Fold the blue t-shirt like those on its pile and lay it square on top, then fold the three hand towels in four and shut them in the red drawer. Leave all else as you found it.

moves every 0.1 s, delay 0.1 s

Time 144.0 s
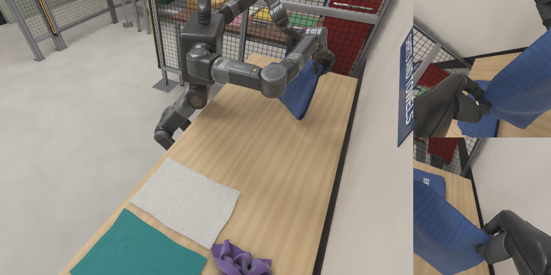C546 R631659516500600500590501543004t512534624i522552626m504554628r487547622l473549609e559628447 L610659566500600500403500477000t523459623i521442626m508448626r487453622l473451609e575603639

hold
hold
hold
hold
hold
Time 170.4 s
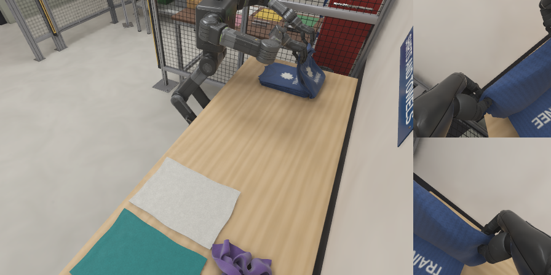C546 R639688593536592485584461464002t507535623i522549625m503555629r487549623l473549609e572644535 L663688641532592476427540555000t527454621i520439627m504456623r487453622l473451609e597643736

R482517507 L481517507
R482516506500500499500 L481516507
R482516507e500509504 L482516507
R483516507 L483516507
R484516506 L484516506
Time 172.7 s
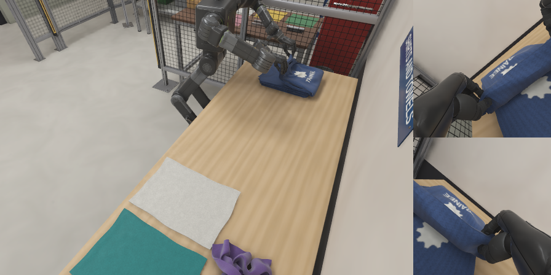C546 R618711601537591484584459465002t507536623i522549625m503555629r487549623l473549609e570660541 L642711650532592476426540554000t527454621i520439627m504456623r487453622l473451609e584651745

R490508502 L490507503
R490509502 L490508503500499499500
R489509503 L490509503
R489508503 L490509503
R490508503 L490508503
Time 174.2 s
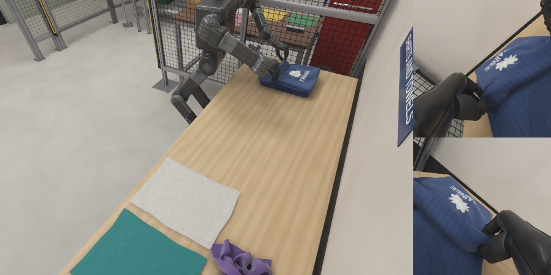C546 R609720605536592485585461464002t507536623i522550626m503556629r487549623l472549610e569668544 L633720654531592477425539554000t527454622i520439627m504456623r487453622l473451609e580653747

R498499500503500506500t508484501i501521500m501517496r500522501l499526500 L498498499504500506500t488525503i500485499m499471502r499476500l499475500
R498498499503500507500t508480501i503520500m501516497r500523500l501520499 L498498499504501506500t487529503i499486498m500474501r501482500l501481499
R499498500504500507500t505480500i503519497m501516497r501513499l502512499 L498498500505501507500t492527501i499486498m501484499r502491499l501490499
R499498500504500507500t502491500i501509499m500507499r501506498l502505499 L498498500505500507500t498510500i500495499m501494500r501493499l502494499
R498498499503500508500t500499500i500502499m500502500 L498498500505500506500t500501500i500499500m500499500
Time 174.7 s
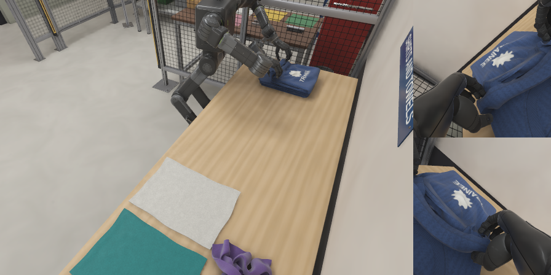C546 R608720605524597490589474462044t516517624i521576625m504576624r487574622l472576610e568667542 L632720654520597485422525557044t514484624i521424625m504425625r488429622l471426610e583651746

R498497500503500507500i499498501m500498501 L498497499505500506500t501497500
R499497501503500506500t499509499m500500501r500498500l500498500e501495497 L498497500505500506500i500501500r500499500l500499500
R499498500503500506500t500516498i500495500m500499500 L498498500504500506500
R499497499503500506500t501521496i500492498m500497499r500497500l500497500 L499497500503500505500i500501500
R500492499502500505500t501512498i500494499r500497500l500497500 L500492498503500504500
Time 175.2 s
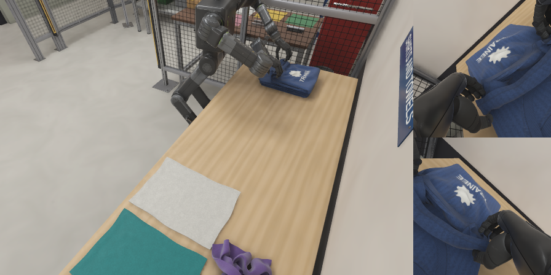C546 R607719606511599496591488461032t515527623i521573625m504576625r488573622l472576609e568666540 L631719655509599493420512559042t515482624i521424625m504424625r488424621l473422609e585649745

R501487498502500504500t500503500m500497500r500496500l500496500 L501486498503500504500
R502483498502500504500t499497501m500498500r500496500l500496500 L502483497503500504500
R502482497502500505500t499496501i500501500r500497500l500497500 L502482498503500504500
R502483498502500505500t500496501r500498500l500498500 L502483497503500504500
R502485498502500504500t500496501 L501485498503500503500
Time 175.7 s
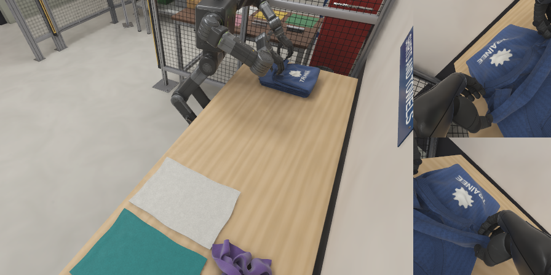C546 R608712605502600499592498460024t515532622i521569625m504572625r488568621l472570609e568663538 L632712654502600498419503559042t515482624i521425625m504424625r488424621l472422609e588646743

R501491498t500489502i500503501m500501501r500505500l500505500 L501490499
Rt500488502i500505501m500503501r500508500l500508500 L500495499
Rt500491501
R499499500
hold
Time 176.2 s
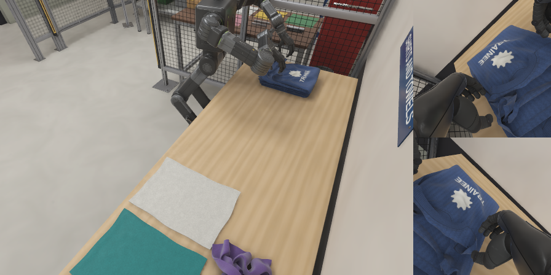C546 R608709605500600501592501460040t515520625i521574625m504575626r488575622l472577609e568661537 L632709654500600500419500559042t515482624i521425625m504424625r488424621l472422609e589645742

Rt500499500
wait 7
R499496499500498502500 L499495499501502502500t500501500i500498500m500499500r500498500l500499500
R499493499501497503500t500494500i500506500m500506500r500506500l500506500 L500490499503503503500t500507500i500492500m500493500r500493500l500495500
R499492499501496504500t500489500i500512500m500512500r500512500l500511500e501492496 L501488499504504503500t500512500i500487500m500488500r500487500l500488500
R499493500502495505500t500484500i500516500m500516500r500516500l501512499e501491496 L500488498504504504500t500517500i500484500m500484500r500484500l500485498
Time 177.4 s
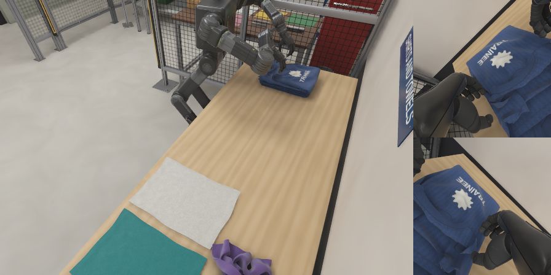C546 R608708605497600501593503463043t515517625i521576626m504576626r488577622l472579609e568660537 L632707654498600502421497561046t515483624i521423625m504423625r488422621l472420609e590644742

R500494500502495505500t500482500i500517500m500517500r500516500l501512497 L500490498504504504500t501518500i500483500m500483500r500484500l500486496
R500494499501495505500t500482499i500516500m500518500r500516500l500513495 L501491499504505504500t501518499i500486500m500482500r500484500l500487494
R500495499501495506500t500485498i500511499m500515499r500514500l499512494 L501492499504505504500t500513499i500490500m500486500r500490500l500490495e507494494
R499496500502495506500i500508498r500510500l499509495 L501494498504505505500t500507499i500493499r500492500l500493496e508493494
R499498500502495506500 L501496497504505505500r500495500l500496498
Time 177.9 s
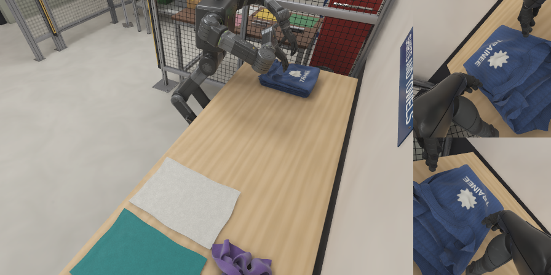C546 R608705605487599503595513471095t515492624i521602625m504602626r488602622l472600605e568656535 L633703654491599510427487567096t515510624i521398625m504397626r487398622l472399604e593642739

R500498499502494506500m500501500l500501500 L501497497504505505500
R500498499502494506500 L502497497504505504500r500499500
R501498500502495505500l500499500 L502498497505505504500
R503500500501496504500l500501500 L502500495504504503500
R505504499501497503500 L503503493502503502500
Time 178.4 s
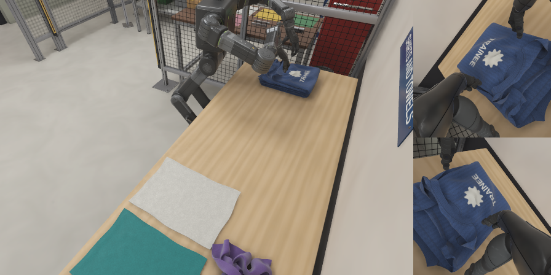C546 R608705606476597504595525482096t515488623i521601626m504606625r488607622l472603603e568656533 L634702653483597518435475572096t515512623i521394624m504394626r487393622l472396602e598641734

R509510498 L502510490501501501500
R512515498 L501515489
R509517499 L499516491500500500500
R504517500 L498515494
R501516501 L496515497
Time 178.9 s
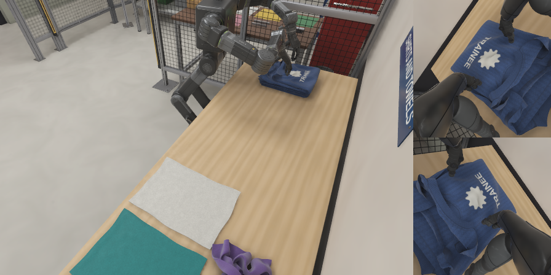C546 R613711605473596504595528484096t515488623i521601626m504606625r488607622l472605602e568658535 L635708649482596521437472573096t515512623i521394624m504394626r487393622l472396602e602643729

R500515501 L496514499
R499509500 L497509499
hold
hold
hold
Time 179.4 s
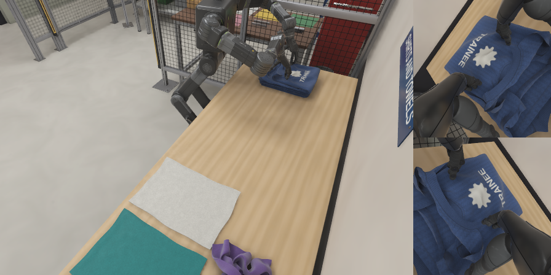C546 R614717606473596504595527484096t515488623i521601626m504606625r488607622l472605602e567661536 L635714648482596521437472573096t515512623i521394624m504394626r487393622l472396602e602646728

hold
hold
L498498500
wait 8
L499499499
R499500500
L499500499
L498500500
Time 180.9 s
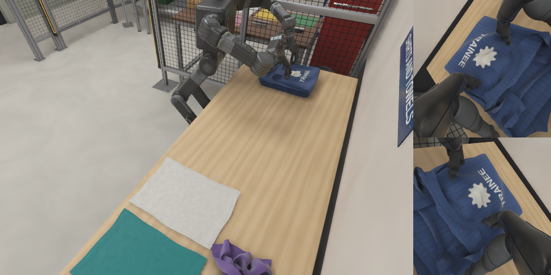C546 R614717606473596504595527484096t515488623i521601626m504606625r488607622l472605602e567662536 L634713648482596521437472573096t515512623i521394624m504394626r487393622l472396602e602646729

R498500499 L498500500
hold
R498501499 L499500500
hold
L499500500
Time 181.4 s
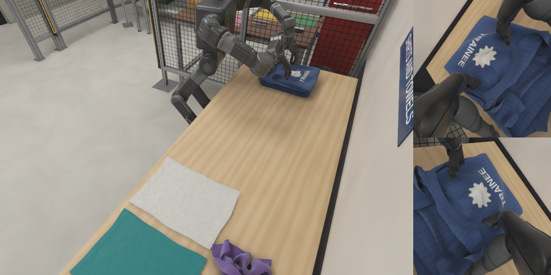C546 R614718606473596504595527484096t515488623i521601626m504606625r488607622l472605602e567662536 L634714648482596521437472573096t515512623i521394624m504394626r487393622l472396602e602646729

R499500500 L498500499
L498500499
R498500500 L498500499
R498500499
L499500500
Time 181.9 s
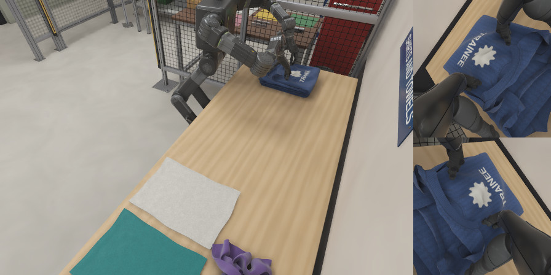C546 R613718606473596504595527484096t515488623i521601626m504606625r488607622l472605602e567662536 L634715648482596521437472573096t515512623i521394624m504394626r487393622l472396602e602646729

R499500499
R499500500 L499500500
R499500500
hold
hold
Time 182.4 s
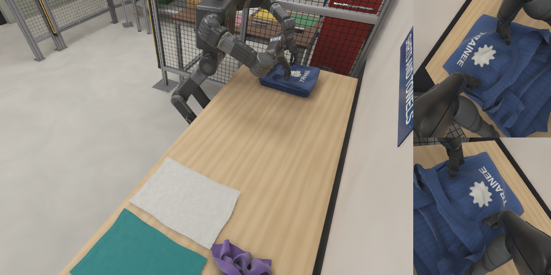C546 R613719606473596504595527484096t515488623i521601626m504606625r488607622l472605602e567663536 L634715648482596521437472573096t515512623i521394624m504394626r487393622l472396602e602646729

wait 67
R498500499
R498501499
R499502499
R499503500 L499500499
R499503500
R499503499 L499500500
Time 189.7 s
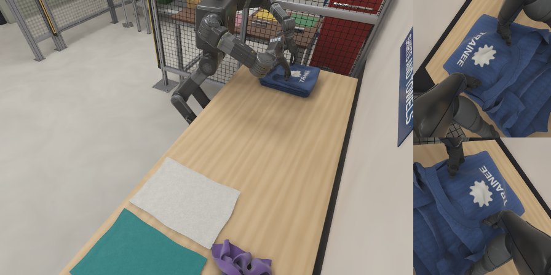C546 R613720606473596504595527484096t515488623i521601626m504606625r488607622l472605602e567663536 L634715648482596521437472573096t515512623i521394624m504394626r487393622l472396602e602647729

R499503499 L499500500
R499498499i500505498 L499499499
Ri500506498 L499498499
Rm500501501
Ri500504499
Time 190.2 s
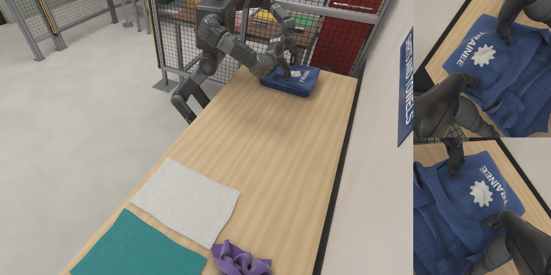C546 R613720606473596504595527484096t515488623i521602625m504606625r488607622l472605602e567663536 L634716648482596521437472573096t515512623i521394624m504394626r487393622l472396602e602647729

hold
Rm500501500
R497499500 L497499500
R494499502m500501499 L494499502
R490499505500499501500 L490499504
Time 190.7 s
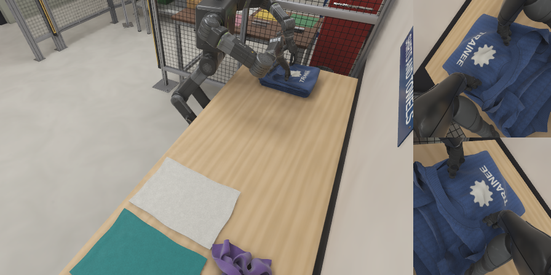C546 R613720606473596504595527484096t515488623i521606624m504607626r488607622l472605602e567663536 L634716648482596521437472573096t515512623i521394624m504394626r487393622l472396602e602647729

R487498507 L488500506
R486498507 L487500507
R486498507 L486500507
R485498507m500498500 L485499507
R485499507m500498501 L485499506
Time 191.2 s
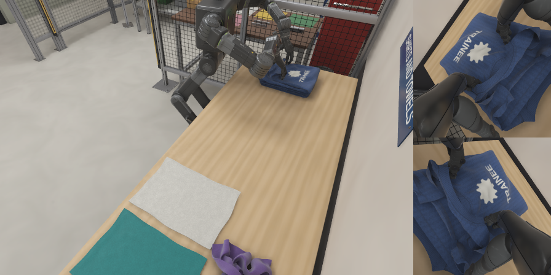C546 R607720609473596504595528485096t515488623i521606624m504608625r488607622l472605602e567665537 L627716652482596521437472573096t515512623i521394624m504394626r487393622l472396602e599646733

R485499507 L485499507
R485498507 L485500507
R486499506 L486500507
R486499507m500498500 L486500506
R486499506e502500503 L487499506
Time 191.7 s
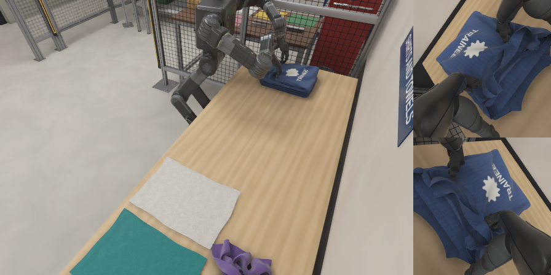C546 R600719613473596504595528485096t515488623i521606624m504607625r488607622l472605602e566666538 L620716656482596521437473573096t515512623i521394624m504394626r487393622l472396602e594646738

R487499506 L488499506
R490499504 L490499505
R494499503m500501500 L494499502
L497499500
hold
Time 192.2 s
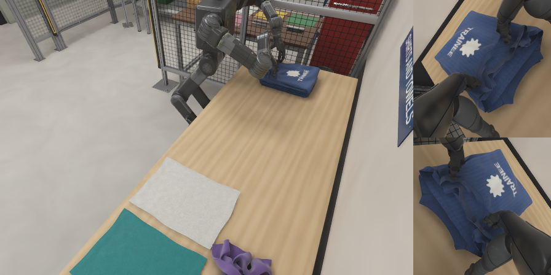C546 R595719616473596504595528485096t515488623i521606624m504606625r488607622l472605602e567667540 L616716658482596521437473573096t515512623i521394624m504394626r487393622l472396602e591645741

hold
hold
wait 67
R498499500 L498499500
R496499501 L495500501
R494500502 L494500501
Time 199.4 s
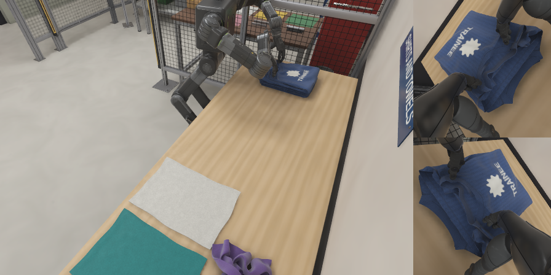C546 R595719616472596504595528485096t515488623i521606624m504606625r488607622l472605602e567667540 L615716659482596521437472573096t515512623i521394624m504394626r487393622l472396602e591645741

R494500502501500500500 L494500502
R494499502 L494500502
R494499502 L493500501
R494499502 L493500501
R495499502 L494500502
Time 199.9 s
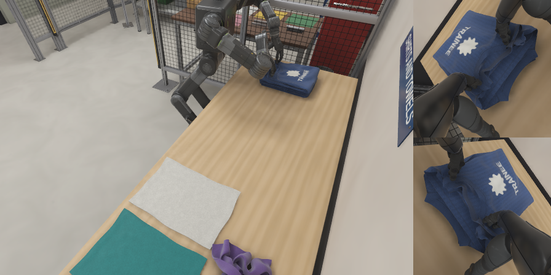C546 R592719617472596505595528485096t515488623i521606624m504607625r488607622l472605602e567668540 L612717660482596521437472573096t515512623i521394624m504393626r487393622l472396602e590645742

R495499502 L494500502
R494499502 L494500501
R494499502 L494500501
R494500503 L494501502
R494500503 L494501502
